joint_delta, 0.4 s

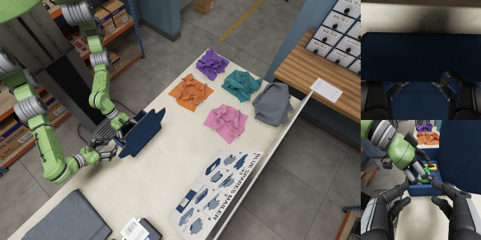R joints 18 -14 92 12 102 -132 38, 497 -132 900, 0 81 -58, 100 -1 0, 46, tips 18 -31 147, 18 31 147, -18 31 147, -18 -31 146. L joints -38 -27 63 71 2 -89 -27, 523 -19 842, 65 0 -76, 1 100 1, 76, tips 18 47 147, 18 -44 147, -18 -30 146, -18 31 146. Torso joints 658. Base. Camera 980 -160 1806, -30 34 -89, 78 63 -2

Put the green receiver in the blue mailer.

R500501499500500500500499t500499501i500500500m500499499r500500500 L501500498500500503499505t500503500i500498500m500498500r500502500 B500500500
